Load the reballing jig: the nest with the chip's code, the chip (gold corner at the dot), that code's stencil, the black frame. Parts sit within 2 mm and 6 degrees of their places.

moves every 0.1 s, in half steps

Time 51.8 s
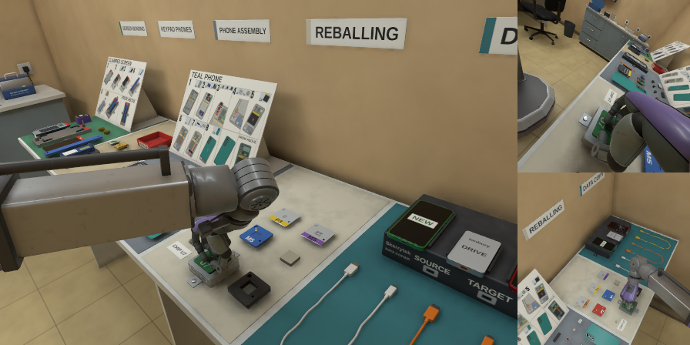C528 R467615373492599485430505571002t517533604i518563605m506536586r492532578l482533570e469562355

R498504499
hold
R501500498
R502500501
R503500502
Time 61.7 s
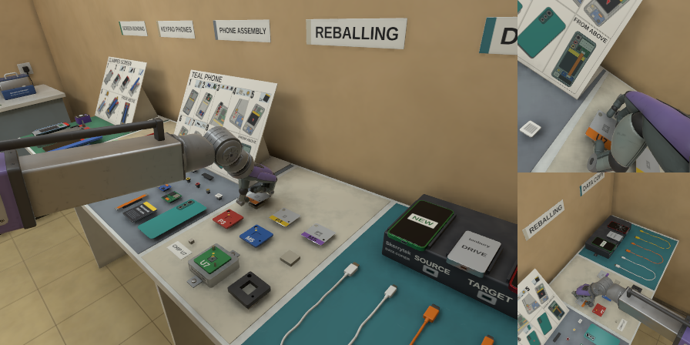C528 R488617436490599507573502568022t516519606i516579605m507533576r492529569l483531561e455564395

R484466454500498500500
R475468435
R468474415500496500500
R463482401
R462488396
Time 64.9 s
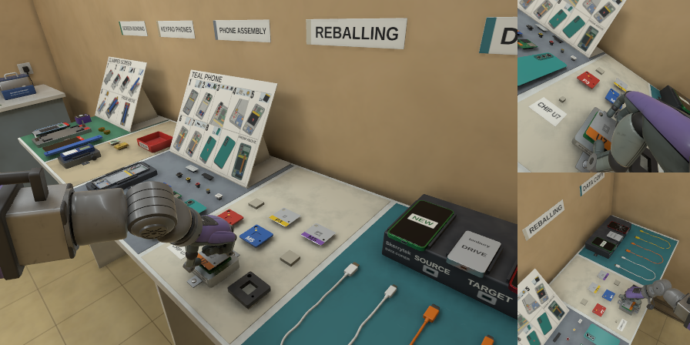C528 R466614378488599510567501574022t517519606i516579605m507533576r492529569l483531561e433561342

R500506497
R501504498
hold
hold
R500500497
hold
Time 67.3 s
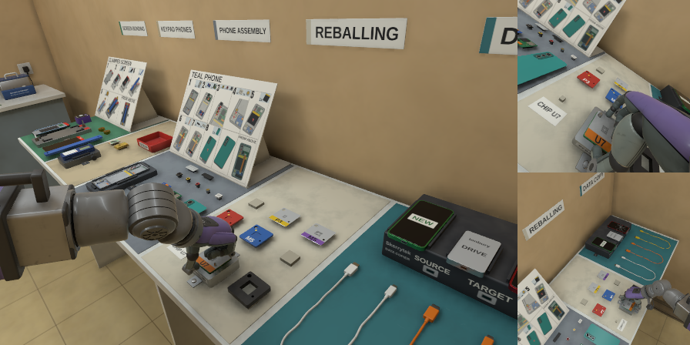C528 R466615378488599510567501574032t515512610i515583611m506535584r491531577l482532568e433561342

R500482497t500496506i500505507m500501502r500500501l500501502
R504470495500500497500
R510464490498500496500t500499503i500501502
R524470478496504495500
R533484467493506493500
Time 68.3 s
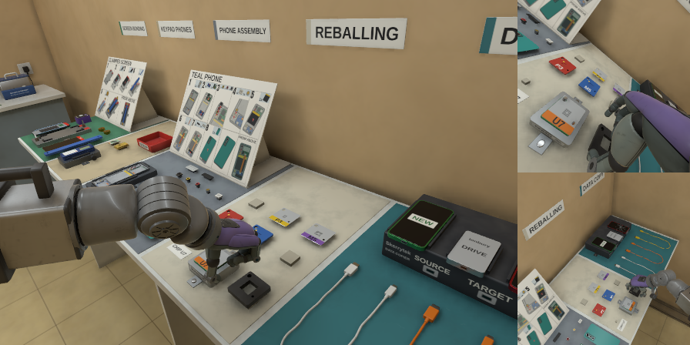C528 R481610365498600502572500569039t515508617i515588618m506536586r491531578l482532570e439556336

R532512469496504495500
R525510476
R516508485
R507504490498500499500
R504502495
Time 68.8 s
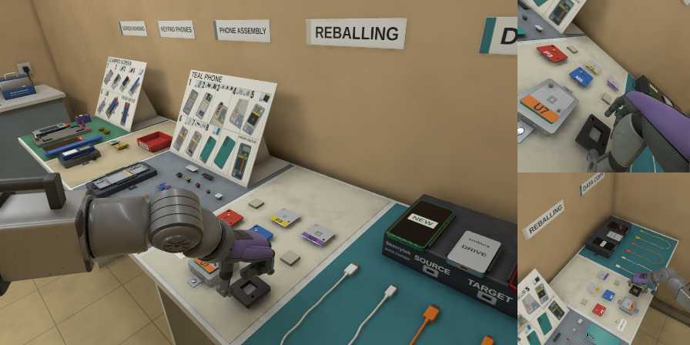C528 R486612361500600500573500568039t515508617i515588618m506536586r491531578l482532570e444559333

hold
hold
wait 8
R500506497
R501514498
R501520498
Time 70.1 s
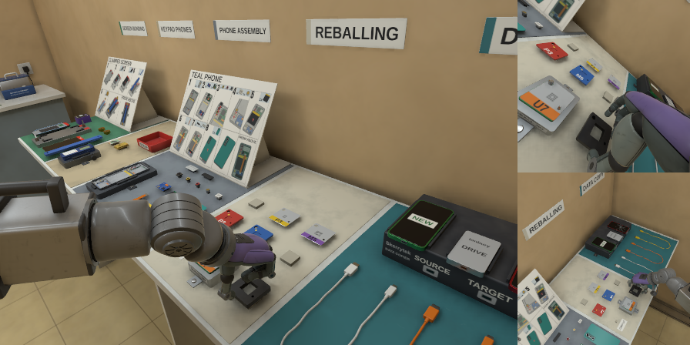C528 R486614360500600500573500568039t515508617i515588618m506536586r491531578l482532570e444560333

R501522498
R501520498501502498500
R500516500
R498510499500500500500
R498506499
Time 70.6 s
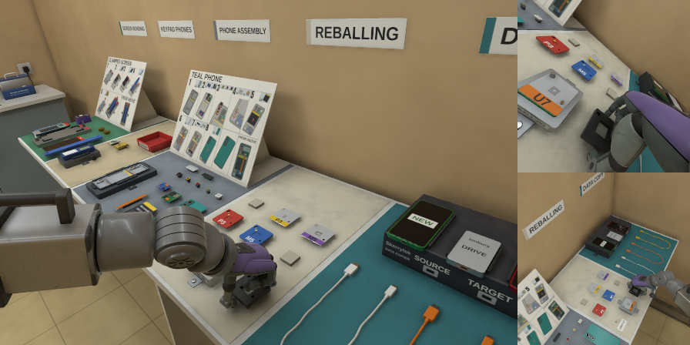C528 R486619360500600500574500567039t515508617i515588618m506536586r491531578l482532570e444564333

hold
R500500500
Rt500503494i500497495
Rt500505492i500495493
Rt500505493i500495493
Rt501506495i501495493
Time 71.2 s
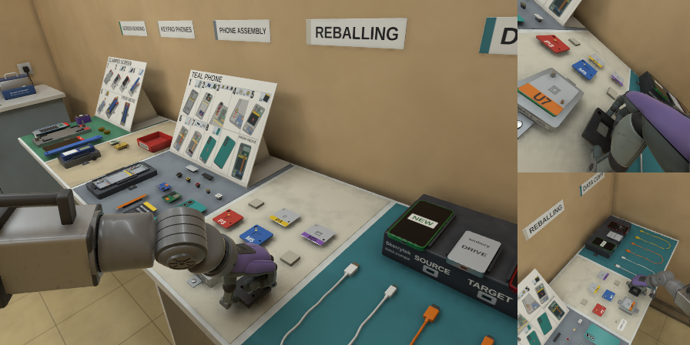C528 R486619361500600500574500568032t515513609i515583611m506536586r491531578l482532570e444565333

Rt500501500i500498500
Rt499503501i500495502m500499499r500500498l501500499
Rt499505501i501491502m501498496r500499496l501499496
Rt500508500i501490500l502499496
Rm500498496r500499496l502499496
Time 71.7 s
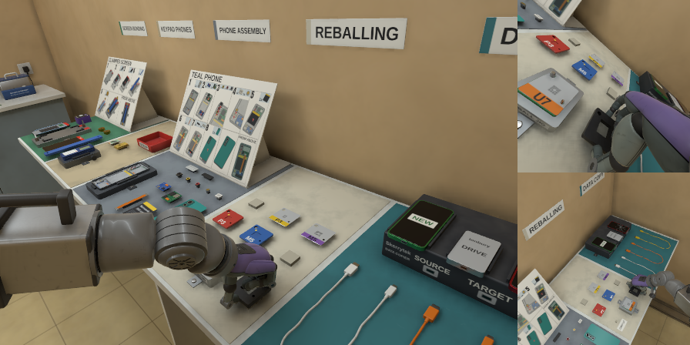C528 R486619361500600500574500568030t515513610i515582612m507534583r492530575l483531566e444565333

R498500499t501508499m500498496r500499496l501500496
Rm500499496r500499496l501499496
Rm500499496r500499496l501499496
Rm500499496r500499496l501500496
Rm500499496r500499496l500500497
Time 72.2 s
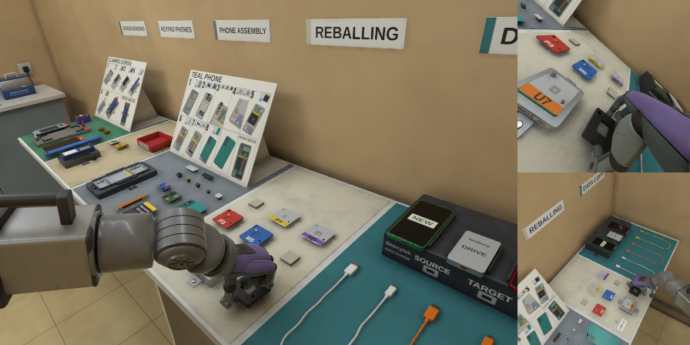C528 R486619360500600500574500568029t515513610i515582612m507533577r492529570l484530560e444565333

Rm500499496r500499496
Rm500499496r500500496l500500498
R500498500
R500494500m500500497r500500497
R498488499
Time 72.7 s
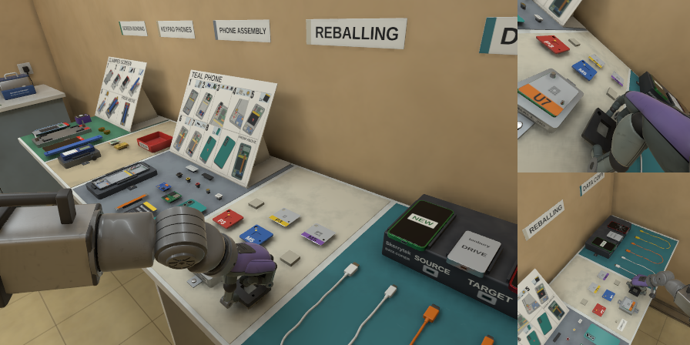C528 R486619361500600500574500568028t515514610i515582612m507531571r492528566l483531557e444564333

R498482499m500501498r500500497
R495474504
R486468512
R468466527500498500500
R452468542500496500500
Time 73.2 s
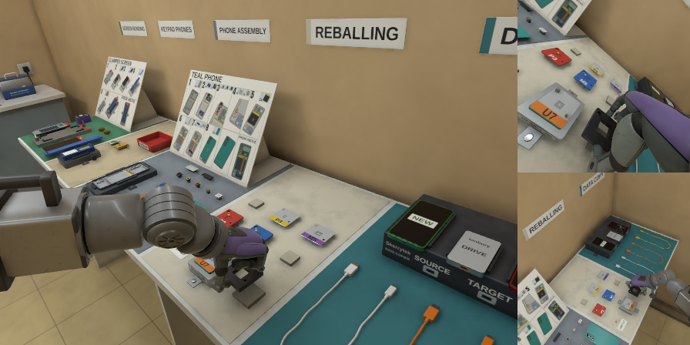C528 R482611365500600500573500568029t515514610i515582612m507532570r492528565l483531556e441559335

R444480551
R444490553500496500500
R453498545
R463500535
R474502523
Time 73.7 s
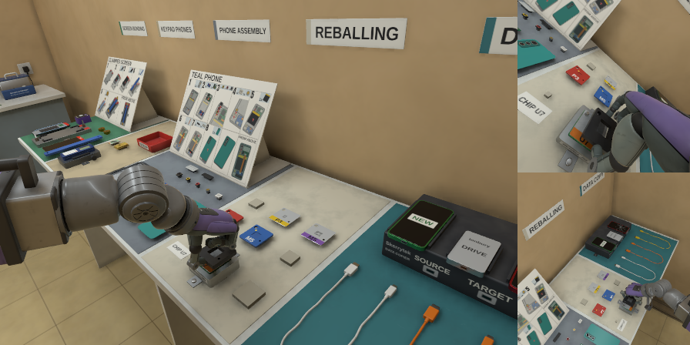C528 R471610376501600500572500570029t515513610i515582612m507532570r492528565l483531556e430557344

R482502514
R490500507
R495500504
hold
hold
R498498499
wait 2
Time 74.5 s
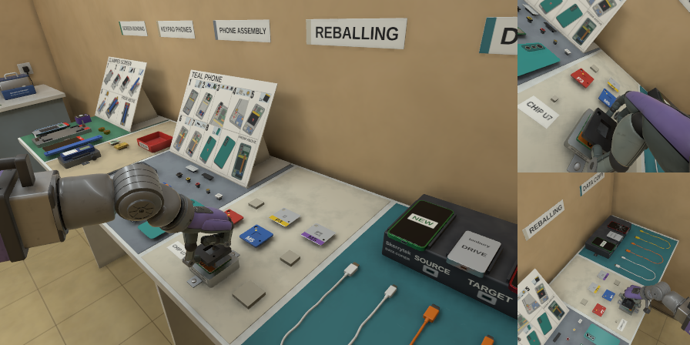C528 R468611378500600500572500570029t515513610i515582612m507532570r492528565l483531556e427557346

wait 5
R500502497
R500506497
R500510497
R498510499501500498500
R498510499
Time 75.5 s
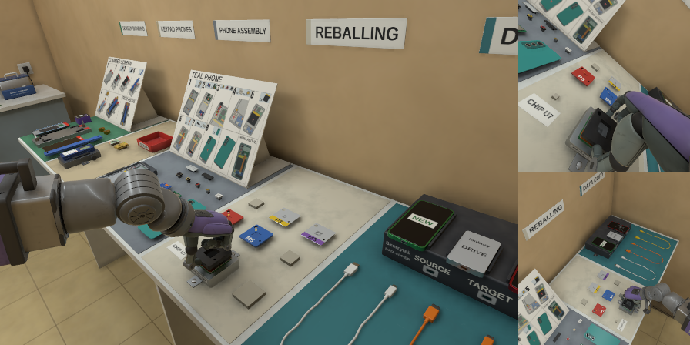C528 R468613378501600500572499570029t515513610i515582612m507532570r492528565l483531556e427559346

R498506499
R501504498
R501502498
hold
R498500499
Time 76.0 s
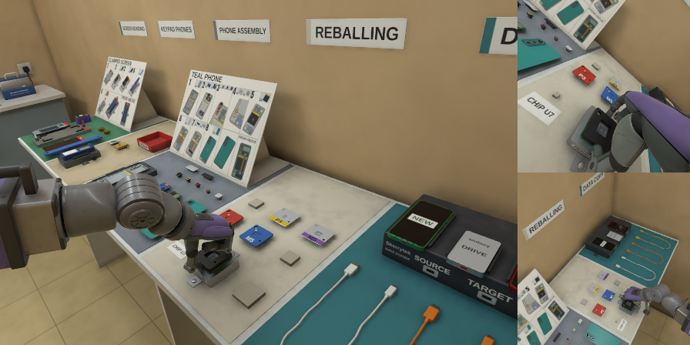C528 R468614378501600500572499570029t515513610i515582612m507532570r492528565l483531556e427560346

hold
hold
hold
Rt500504499i501496499r500500499
R500496497t499500500i500499500r500500501l500500501
R500494497t500499501i500500501r499500500l500500499
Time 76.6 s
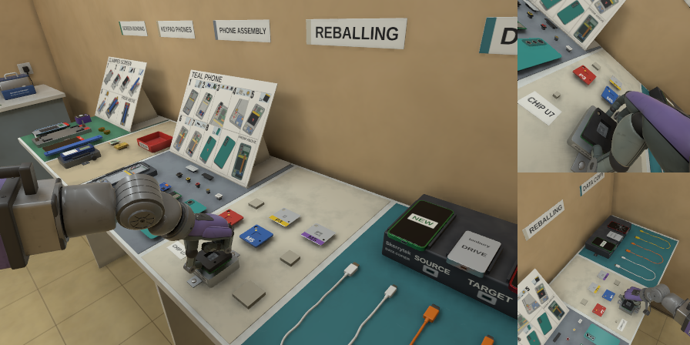C528 R468614378501600500572499570029t515513610i515582612m507532570r492528565l483531556e427560346

R500490500t500499502i500501502r500500499l500500499
R500486500t500499503i500501503r500500499l501500500
R500480497t500501500i500499500l500500501
R500470497t500498505i500502504m500500501r500500501
R500460497t500495509i500506508m500501508r500501506l500499505
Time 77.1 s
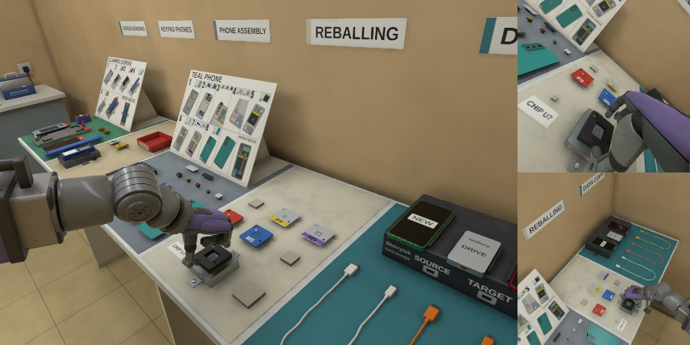C528 R468611378501600500572499570031t515512612i515583614m507532570r492528565l483531556e427557346

R498450496t500492509i500510507m500501511l500500507
R497444493t498489505i500511502m500502511r500500506l500500508
R498446489t501488502i501510498m500503509r500501503l499502508
R499452484t502487500i501510497r499501503
R497462483t501491500m500502504r499501503l500501505
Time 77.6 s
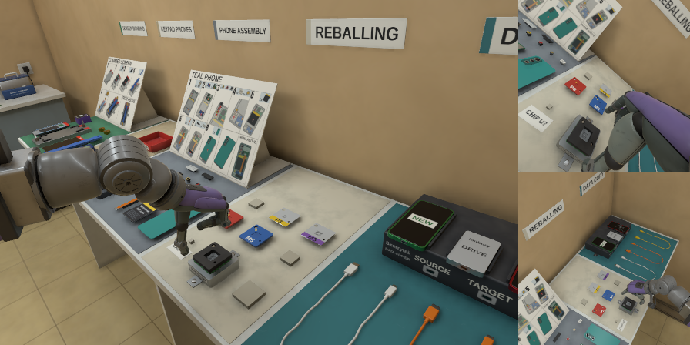C528 R467597376501600500572499570057t515495622i515600620m507535585r492530574l482531566e426546344

R497472483r499501503
R498482489r500501502l500501502
R499490494r500501501l500501502
R500496497r500501501l500501502
hold
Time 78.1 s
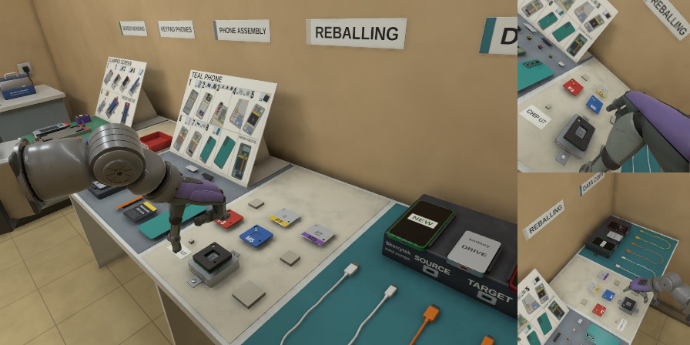C528 R467593374501600500572499570064t515490622i516603619m507536587r491531578l482532570e426543342

hold
hold
hold
hold
hold
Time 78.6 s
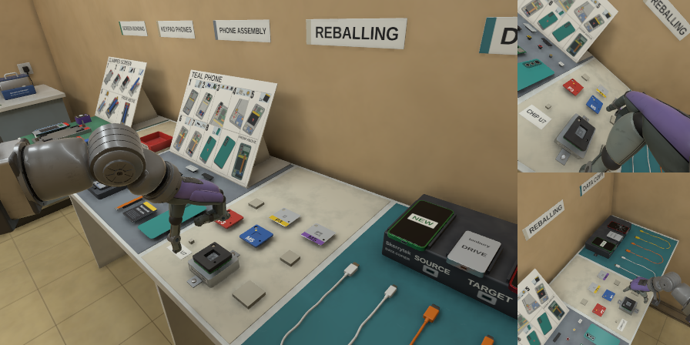C528 R467593374501600500572499570064t515490622i516603619m507536587r491532578l482532570e426543342

hold
hold
hold
hold
hold
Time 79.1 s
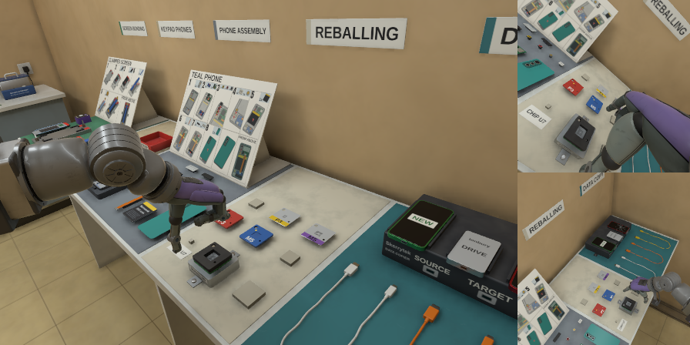C528 R467593374501600500572499570064t515490622i516603619m507536587r491532578l482532570e426543342

done
